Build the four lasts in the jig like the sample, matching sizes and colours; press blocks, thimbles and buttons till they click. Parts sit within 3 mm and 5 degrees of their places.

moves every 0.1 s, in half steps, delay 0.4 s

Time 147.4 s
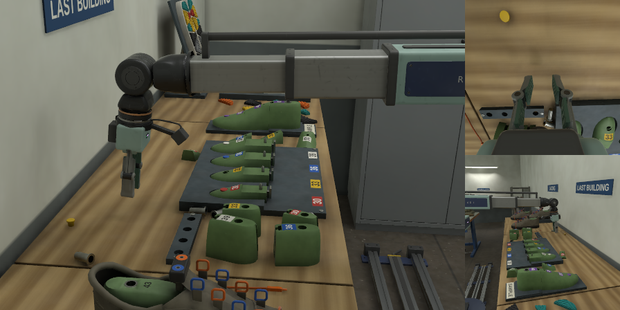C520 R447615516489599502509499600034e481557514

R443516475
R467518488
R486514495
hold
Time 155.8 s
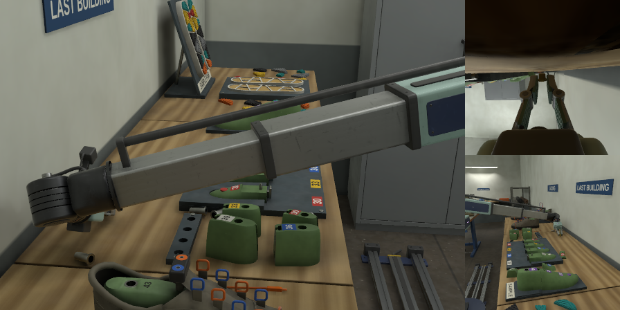C520 R438625511515546588402499518015e453594465

hold
R500504500
hold
R500504500500500500515
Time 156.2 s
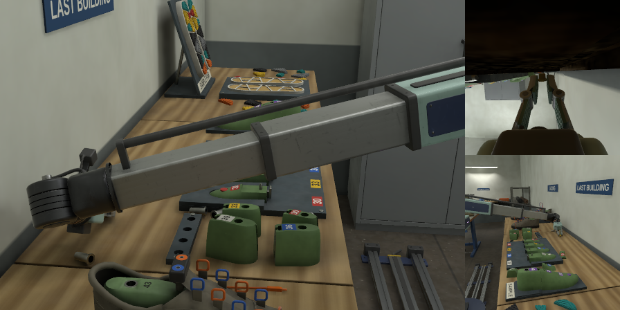C520 R437626511515546588402499518015e453594465

R500504503
hold
hold
hold
hold
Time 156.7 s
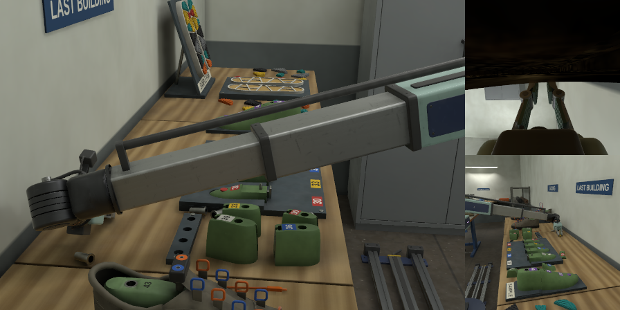C520 R437626511515545588402499518015e453595465

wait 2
R500492500
R500484500497502500504
R501472501482512504500
R501464504459524510500
R501462504430538521500
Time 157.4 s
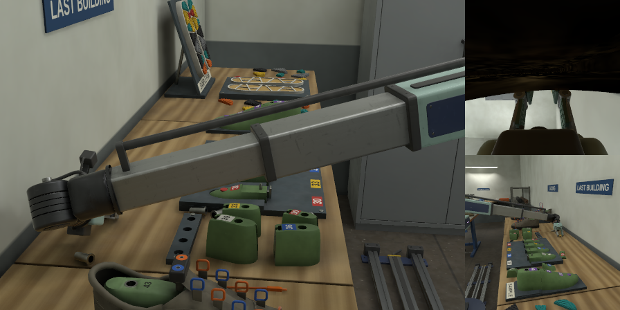C520 R437627512515546588402499518030e453595466

R500464503407552532500
R499466501393560547500
R496466499390564555500
R494468497400560559500
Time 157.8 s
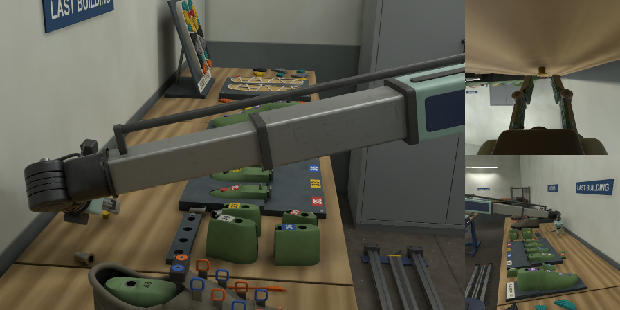C520 R437623512520556580403498525034e451589468

R493474499417552556500
R496490499444536540500
R497504500
R499510501487510510500
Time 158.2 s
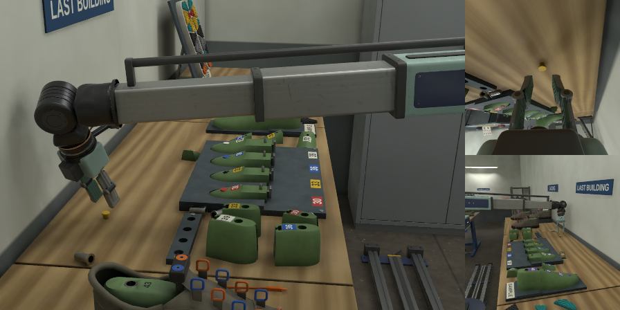C520 R437618512519593532416498554034e451566491

hold
hold
hold
hold
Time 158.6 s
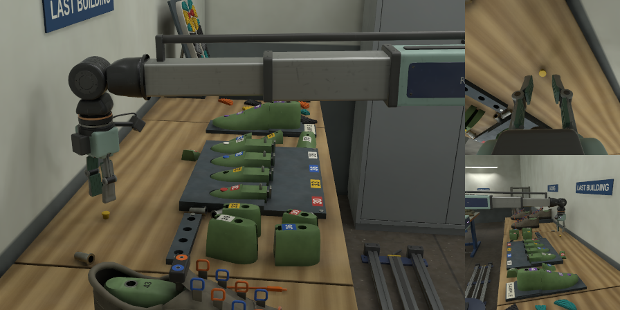C520 R437617512501600501428500570034e461558509

R500506500
R500514500
R500532500
R500546500499500501500
R499546499
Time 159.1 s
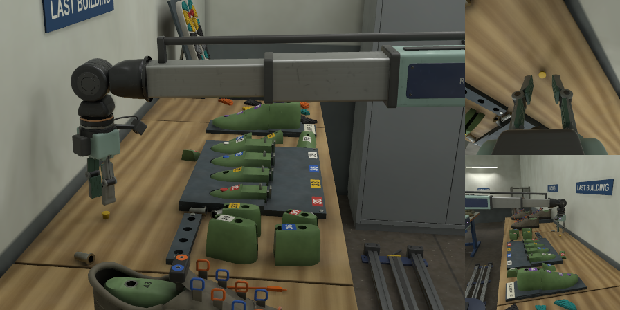C520 R437617512500600500429500571034e462559510

R499538499
hold
R500510500500500500466
hold
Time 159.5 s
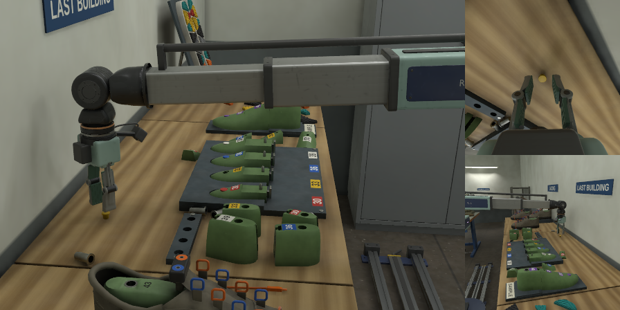C520 R437622512500600500429500571034e462562510

R501502501
R501500501
hold
R501500501
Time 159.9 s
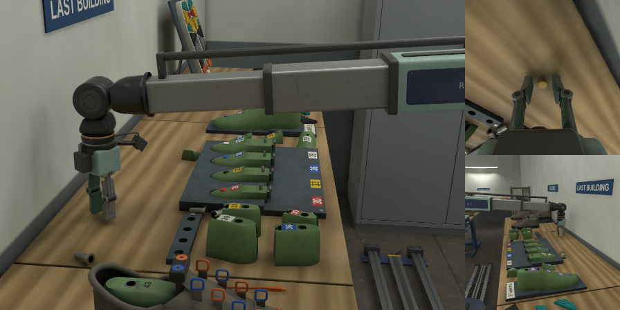C520 R437626512500600500429500571032e462567511

hold
hold
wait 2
R501494501
R506488506
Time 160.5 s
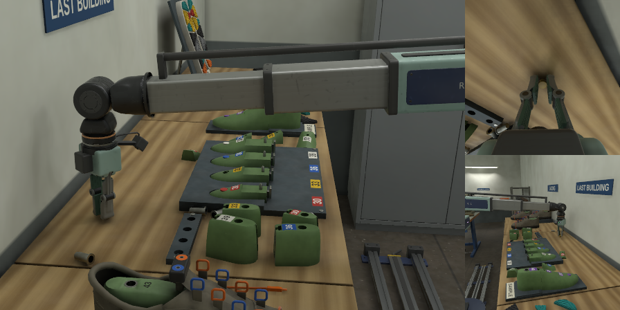C520 R437626512500600500429500571014e462567511

R527478521
R553472543500504500500
R583468567500526500500
R604468585500552500500
R619470596500564500500
R624474602500564500500
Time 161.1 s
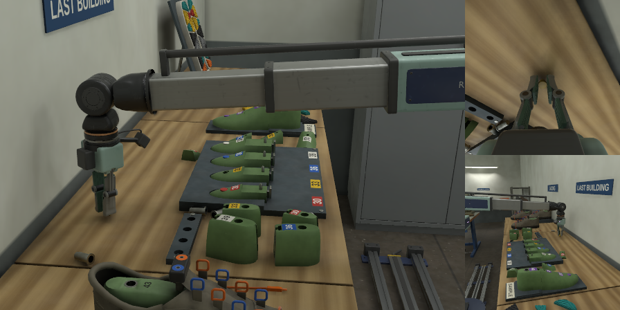C520 R439624514500600500429500571014e463565512

R627476604500560500500
R627476604500558497500
R627476604500558497500
R624476602501560499500
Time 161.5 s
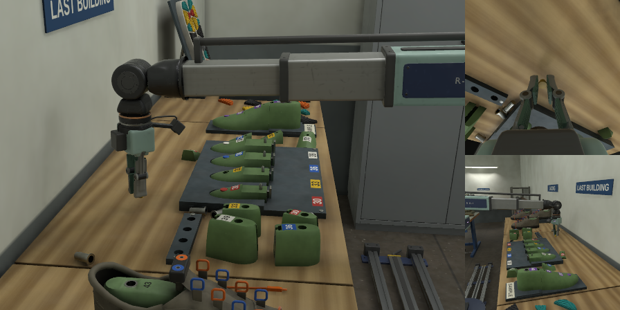C520 R455619527499600500449500586014e477561522

R617480595501560499500
R604484585501558499500
R587494571500542500500
R571502558
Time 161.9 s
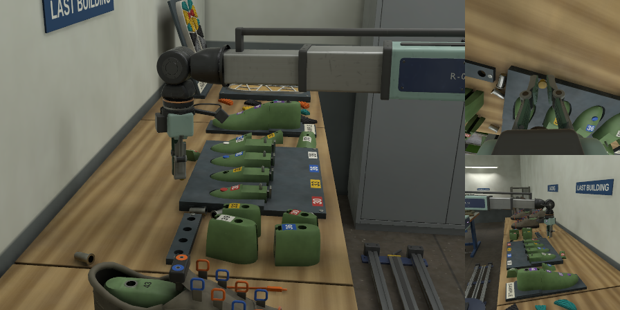C520 R475615543500600499478501598014e497558535

R549510539
R529514522
R511512508
R503508503
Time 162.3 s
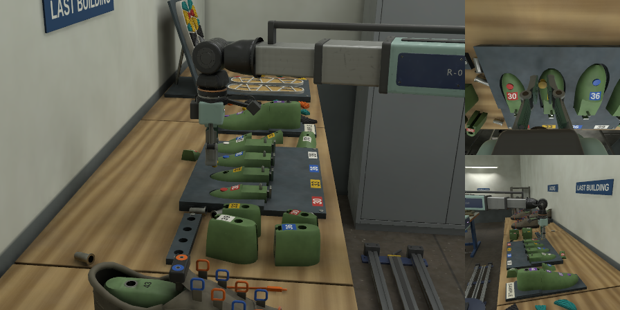C520 R491613556499600499507501600014e513555547

hold
hold
hold
R500510500501500499500
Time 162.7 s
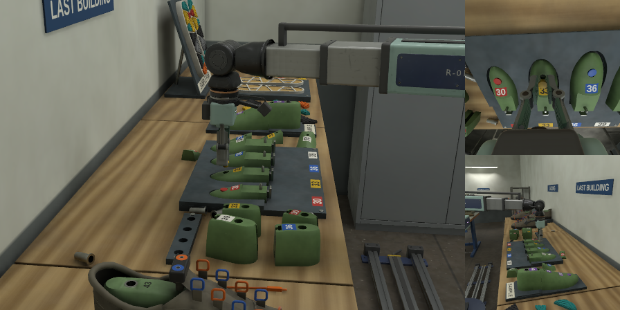C520 R496615560499600500509500600014e519557550

R499518501
R497524500
R497524500500502497500
R500518500
hold
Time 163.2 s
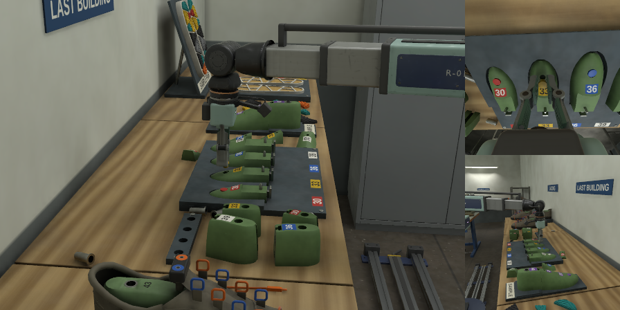C520 R496615560500600500509500600014e519557550

R500504500500500500500
hold
hold
R500500500500500500513
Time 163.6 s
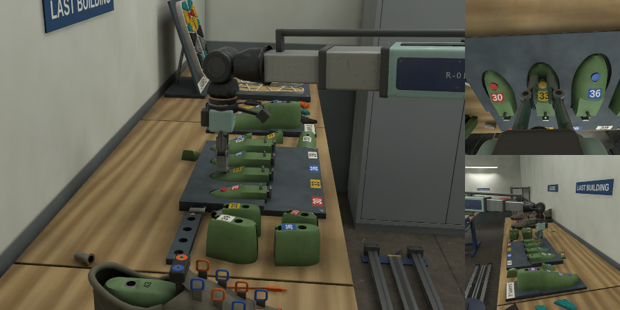C520 R495619560501600500510500600014e518560550

R500498500
hold
hold
hold
hold
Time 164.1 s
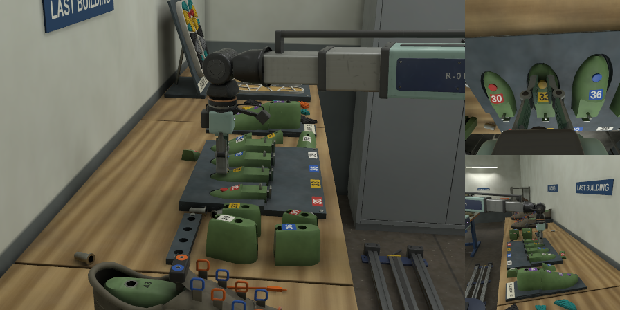C520 R495619560501600500510500600015e518561550

hold
R500498500500500500472
R500496500
R500500500500498500500
R499510499
R499522499501498501500
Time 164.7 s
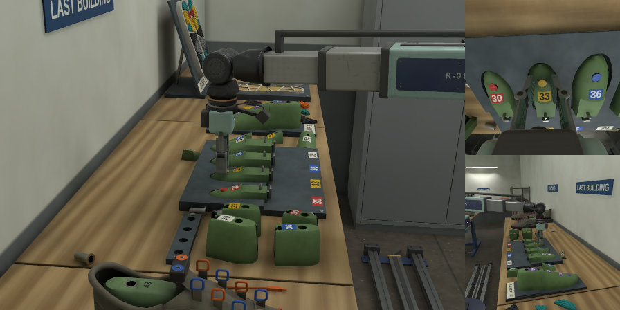C520 R495619560501600500510500600027e518560550

R499532499
R500534500
R500536500
R500536500
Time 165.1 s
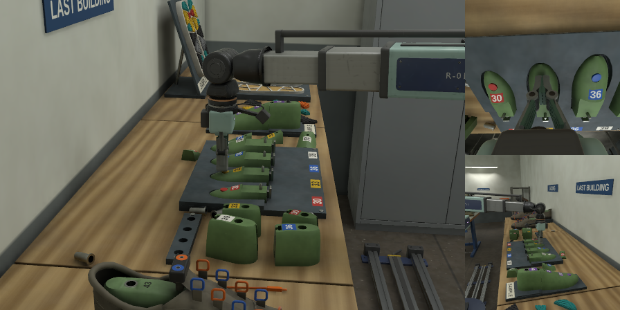C520 R495619560501600500509500600000e518560550

R496504501
hold
hold
hold
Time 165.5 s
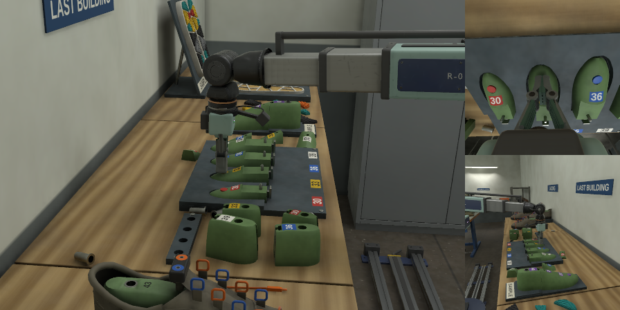C520 R495620560500600501509499600000e518562550

R499504501
hold
R500502500
hold
R499500501
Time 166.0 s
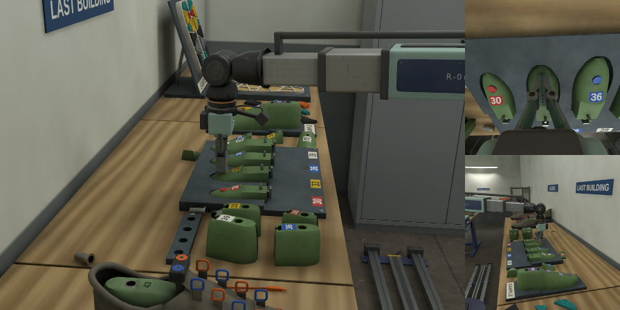C520 R495620560501600501509499600000e517561550

R499494501
R500484514
R505468538
R512458573500500500540
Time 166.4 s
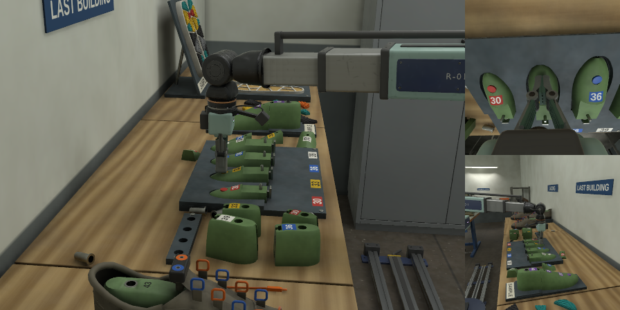C520 R495620560501600501509499600000e518561550

R520458611500498500540
R523466640500496500540
R526476657500496500533
R526484665
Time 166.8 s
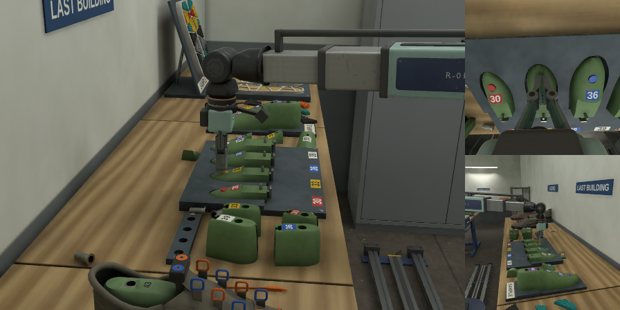C520 R495618562500600501509499600000e518559552

R526486668
R528488669501496501500
R528490667
R526494657
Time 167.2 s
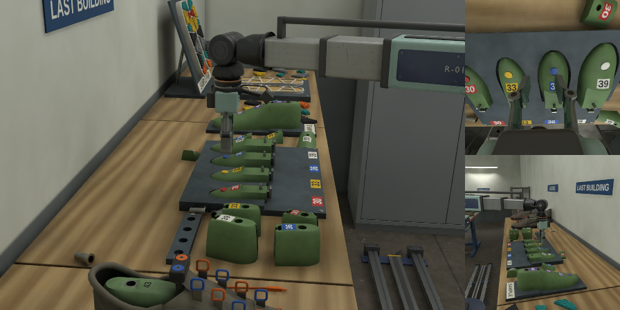C520 R498612581500600500507500600042e520554568

R523502640501496499500
R520512617
R515526593
R511534569
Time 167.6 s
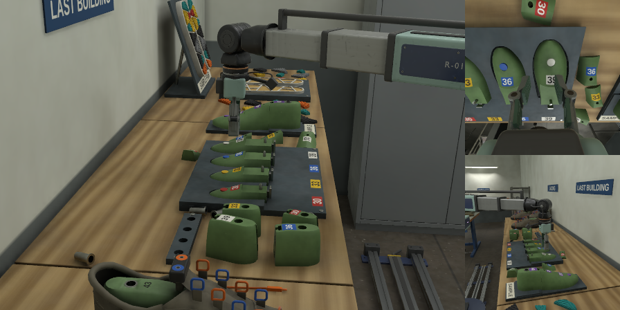C520 R503610607500600500506500600042e523553592

R508534544
R505526521
R502516507
hold
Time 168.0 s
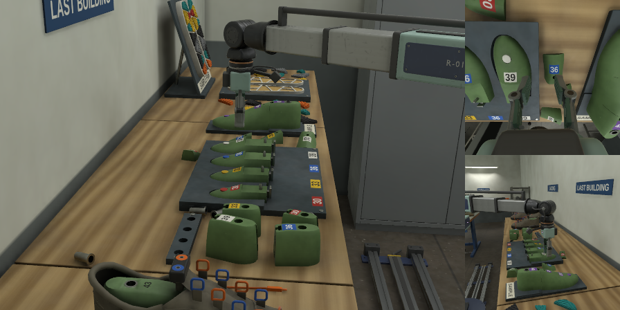C520 R506611625500600500504500600042e524554610

hold
hold
R503506500500500500503
R506512500
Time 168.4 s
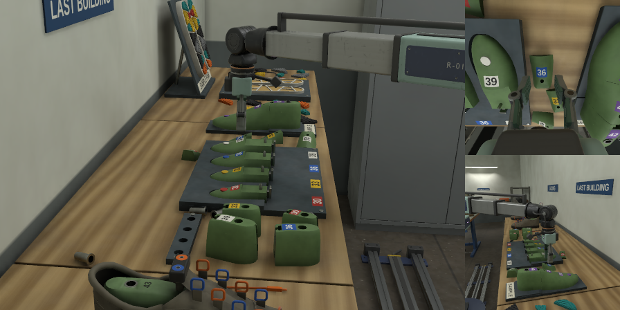C520 R507616632500600501504499600042e525558615

R508528500
R507542498499502501500
R506544500
R503536500
